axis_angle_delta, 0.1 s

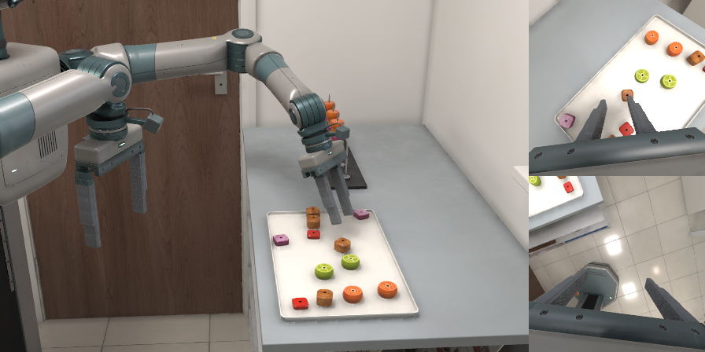R 486 -191 1075, 0 0 -100, 0 -100 0, 128. L 739 324 900, 39 -8 -92, -20 -98 0, 46. Base. Camera 1161 -1058 1644, -37 83 -41, 91 41 0

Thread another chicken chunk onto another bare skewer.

right position: 0.0 0.0 0.0; rotation: 0.79 -0.61 0.01 0.1
left position: 1.6 -3.2 -1.7; rotation: -0.18 -0.26 -0.95 1.9
base: 0.0 0.0 0.0
